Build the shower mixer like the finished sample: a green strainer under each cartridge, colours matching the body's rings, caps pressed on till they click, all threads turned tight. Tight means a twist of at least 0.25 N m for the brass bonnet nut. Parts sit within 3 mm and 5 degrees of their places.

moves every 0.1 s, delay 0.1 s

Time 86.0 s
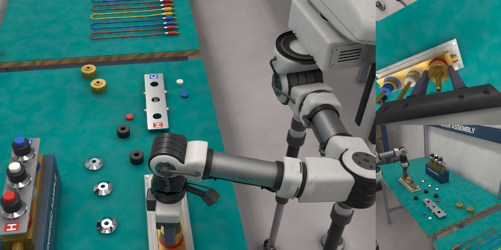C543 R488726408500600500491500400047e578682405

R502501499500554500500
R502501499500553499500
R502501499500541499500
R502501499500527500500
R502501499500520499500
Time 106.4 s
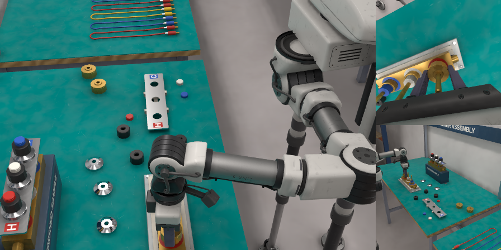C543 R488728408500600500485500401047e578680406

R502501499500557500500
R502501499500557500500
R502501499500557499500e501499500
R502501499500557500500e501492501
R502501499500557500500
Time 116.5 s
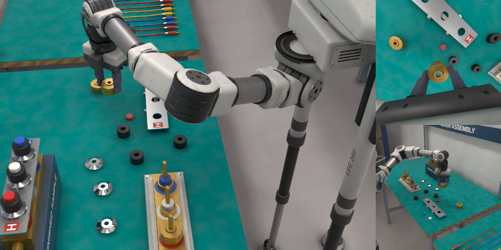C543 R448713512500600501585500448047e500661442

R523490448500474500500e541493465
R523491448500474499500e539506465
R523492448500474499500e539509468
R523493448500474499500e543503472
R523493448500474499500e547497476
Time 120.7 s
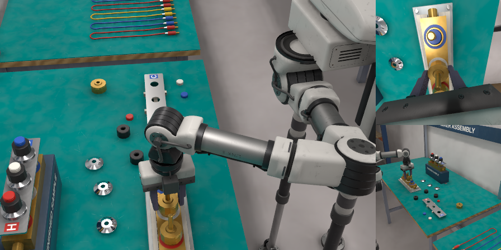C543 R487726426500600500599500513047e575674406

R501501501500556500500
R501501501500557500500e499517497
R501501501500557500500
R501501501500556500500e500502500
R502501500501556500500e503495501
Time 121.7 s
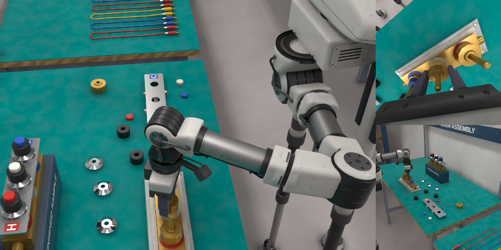C543 R486726427499600500468500405047e574682405

R502501499500556499500
R502501499500556499500e500505499
R502501498500556500500e503494501
R502501498500556500500
R501501498499556500500
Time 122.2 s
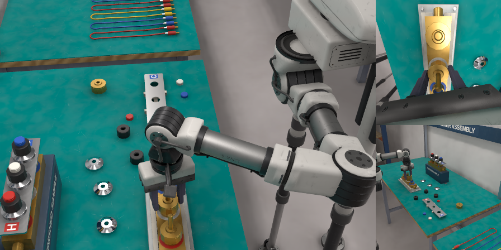C543 R487726427499600501403500477047e574681405

R501501498499556500500
R501501498499556500500e501494501
R500501498499556500500e502491501
R500501498500556500500
R500501498500556500500
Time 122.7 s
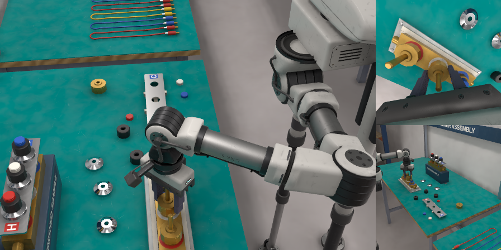C543 R487726427500600501429500570047e574681405

R500501498500556500500
R500501499500553500510
R500501499500537500509
R499501499500519500500
hold
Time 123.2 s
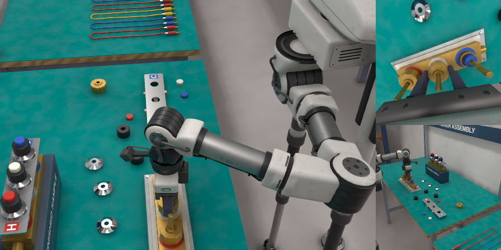C543 R487726427500600500504500600047e573685405

hold
hold
R501500500
hold
hold
hold
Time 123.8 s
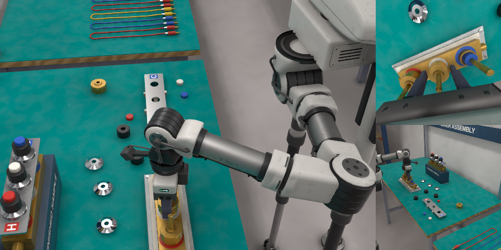C543 R487727427500600500507500600056e573685405

R500500500500478500500
R500500500500455500500
R500500500500445500500
R500500500500444500500
R500500500500444500500
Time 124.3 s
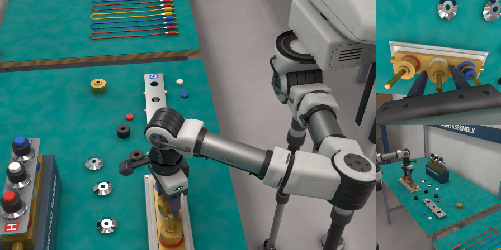C543 R487727427500600501448500585056e574683405

R499500500500444500500
R500500500500444500500
R500500500500444500500
R500500500500444500500
R500499500500444500500
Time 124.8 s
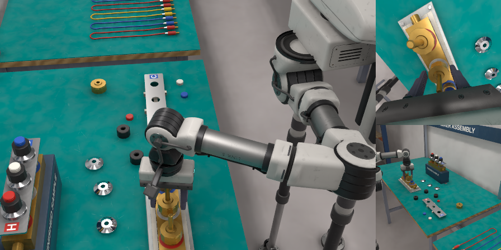C543 R487727427500600501400500500056e575677406

R500499500500444500500
R500500500500444500500
R500500500500444500500
R500500500500444500500
R500500500500444500500
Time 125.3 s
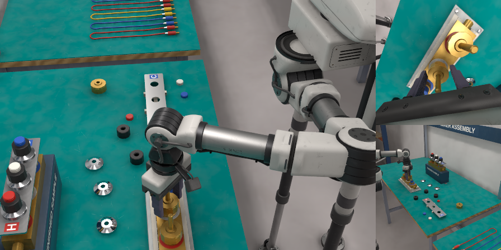C543 R487727427500600501448500415056e576669408

R500500500500444500500
R500500500500444500500e500494502
R500500500500444500500e500498501
R499500500500444500500e500497501
R500500500500444500500e500501500
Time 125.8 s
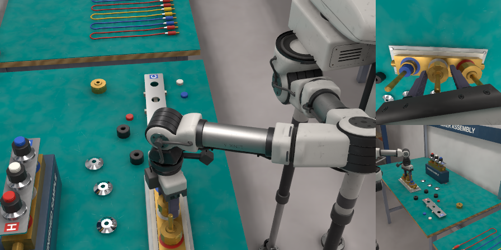C543 R487727427500600501546501411056e576663409

R500500500500444500500
R500500500500444500500e500500500
R500499500500444500500e500503499
R500500500500444500500e500500500
R500500500500444500500e499503499
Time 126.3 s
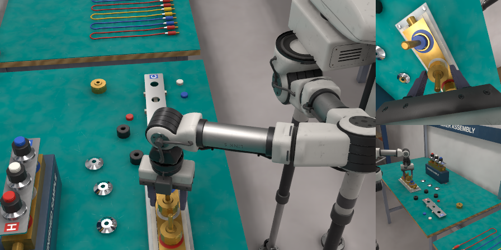C543 R487727427500600501600500493056e576663409

R500500500500444500500
R500500500500444500500e499489504
R500500500500447499480
R500500500500464500500
R500500500500486500500
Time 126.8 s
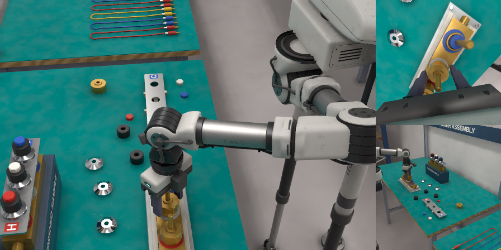C543 R487727427500600500562500579056e576659411

R500500500500517500500
R500500500500542500500e500517494
R500500500500554500500
R500500500500557500500
R500500500500557500500
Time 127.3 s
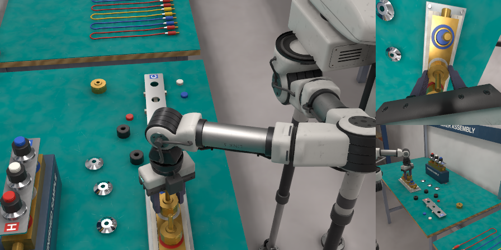C543 R487727427500600500593500536047e576663410

R500500500500557500500
R501500500500556500500
R501500500500556500500e499519495
R501500500500557500500
R501500500500557500500
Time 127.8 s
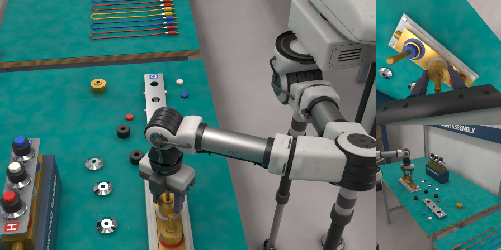C543 R487727427500600500579500438047e575672407

R501500500500556500500
R502500500500556500500
R502500500500557500500
R502500500500557499500
R502500500500556499500
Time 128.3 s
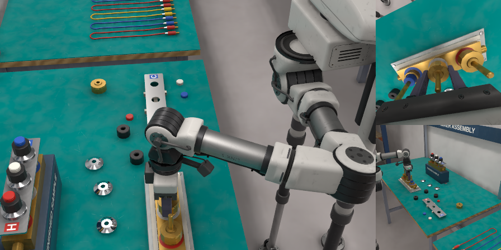C543 R486727427499600500487500401047e574679405

R502500499500556499500
R502500499500557500500e501496501
R502500499500557500500
R502500499500556500500
R501500498500556500500e500506499
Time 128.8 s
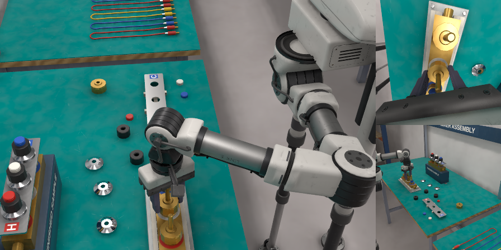C543 R487727427499600501408500460047e574681405

R501500498500556500500e501493501
R501500498499557500500
R501500498499557500500
R500501498500556500500
R500500498500556500500e501493501
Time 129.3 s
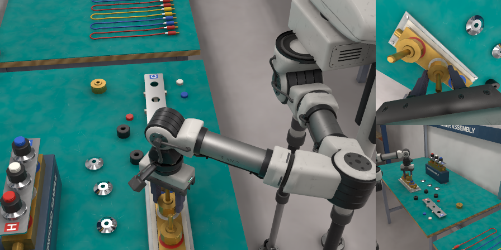C543 R487727427500600501419500558047e574682405

R500500498500556500500
R500500499500556501500e502501500
R500501499500553501510
R500500499500537500509
R500500499500518500500
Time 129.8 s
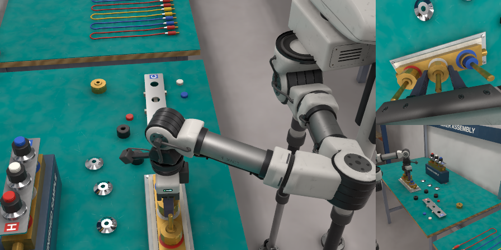C543 R487727427500600500503500600047e574683405

R500500499500506500500
hold
hold
hold
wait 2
R500500500500477500500
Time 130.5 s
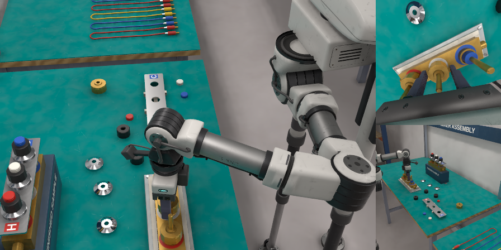C543 R487727426500600500512500599056e574683405

R500500500500454500500
R500500500500445500500
R499500500500444500500
R500500500500443500500
R500500500500443500500
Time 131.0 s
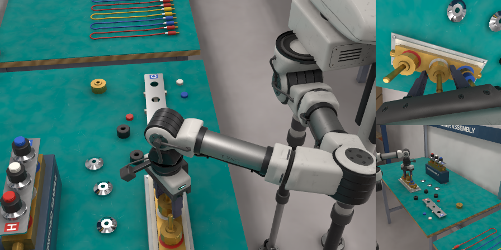C543 R487727426500600500435500576056e574679405

R500500500500444500500
R500500500500444500500
R500500500500444500500
R500500500500443500500
R500500500500443500500
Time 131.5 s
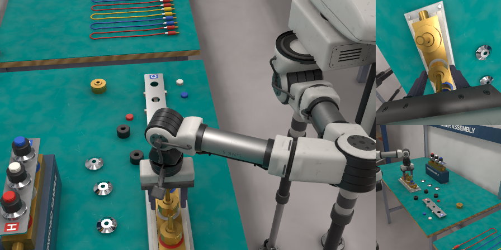C543 R487727427500600501401500483056e575673407

R500499500500444500500
R500499500500444500500
R500500500500443500500e501479507
R500500500500443500500e502490503
R500500500500444500500e500499500
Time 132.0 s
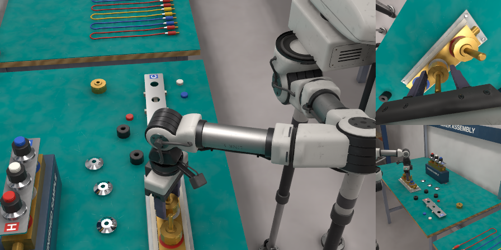C543 R487727427500600501465501406056e576664409

R499500500500444500500
R500500500500444500500e500501500
R500500500499443500500e500501500
R500500500500443500500e500504499
R500500500500444500500e500503499
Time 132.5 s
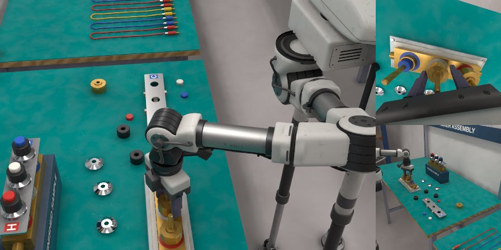C543 R487727427500600500562500422056e576663410

R500500500500444500500
R500500500500443500500e500500500
R500500500500443500500e500502499
R500500500500444500500e500499500
R500500500500444500500e499501500
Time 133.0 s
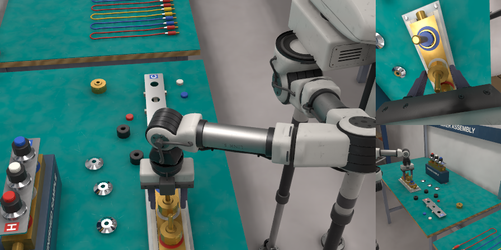C543 R487727427500600501599500513056e576663409

R500500500500443500500
R500500500500447500480e499490504
R500499500500464500500
hold
R500501500500516499500
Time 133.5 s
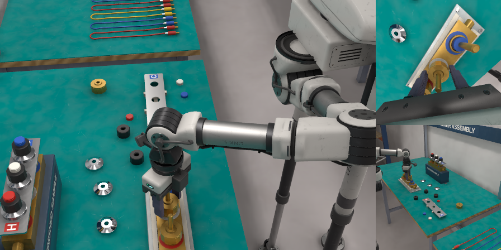C543 R487727427500600500557500582047e576660411

R500501499500542499500
R500501500500555500500
R500501500500557500500e500521493
R500501500500557500500
R500501500501557500500
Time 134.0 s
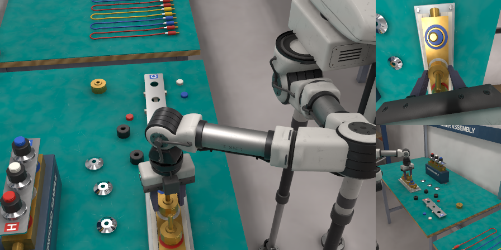C543 R487727427500600500599500517047e576666408

R501501500501557500500
R501501500500557500500
R501501500500557500500
R501501500500556500500
R501501500500556500500e498517497
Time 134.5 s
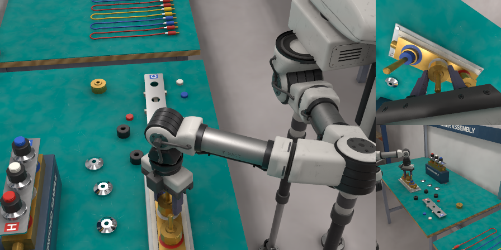C543 R487727427500600500564500423047e575674406

R501501500500557500500
R501501500500557500500
R501501500500556500500
R501501499500556500500
R501501499500557500500e502499500
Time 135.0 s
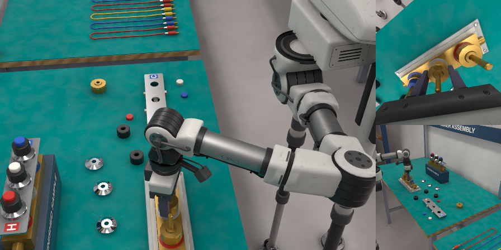C543 R487727427500600500468500405047e574681405

R501501499500557500500e501494501
R501501499500556500500
R501501499500556500500
R501501499500557500500e501501500
R501501499500557500500e502494501
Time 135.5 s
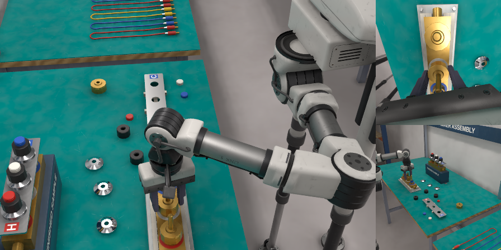C543 R487727427500600500402500479047e574682405

R501501499500556500500
R501501499500556500500
R501501499500556500500e501506499
R500501499500557500500e501492501
R500501499500557500500
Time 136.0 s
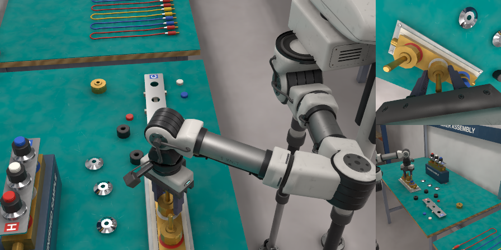C543 R487727427500600500432500573047e574683405

R500501499500556500500
R500501499500553500510
R500501499500537500509
R500501499500518500500
R500501499500506500500
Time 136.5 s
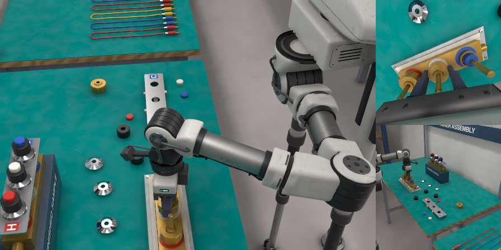C543 R487727427500600500509500600054e573684405

hold
hold
hold
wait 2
R500500500500477500500
R500500500500454500500
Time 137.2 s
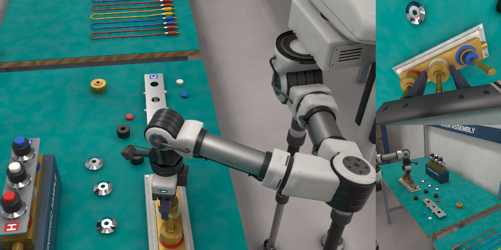C543 R487727427500600500509500600056e573684405

R501500500500444500500
R500500500500444500500
R500500500500444500500
R500500500500443500500
R500500501500443500500
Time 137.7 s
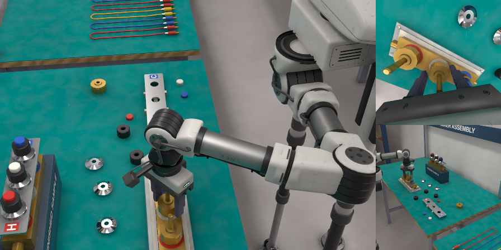C543 R487728426500600500420500561056e574679405

R500499500500444500500
R500499500500444500500
R500500500500443500500
R500500500500443500500e501481505
R500500500500444500500
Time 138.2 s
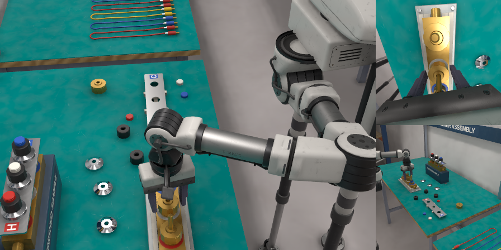C543 R487728427500600501407501462056e575672407

R500500500500444500500
R500500500500443500500
R500500500500443500500e501488504
R500500500499444500500e501499500
R500500500499444500500
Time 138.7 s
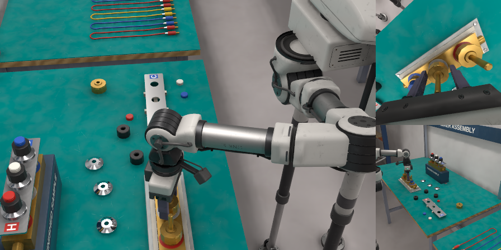C543 R487728427500600501485501401056e576663409

R500500500500444500500e500500500
R500500500500443500500e500503499
R500500500500443500500
R499500500500444500500e500502499
R500499500500444500500e501503499
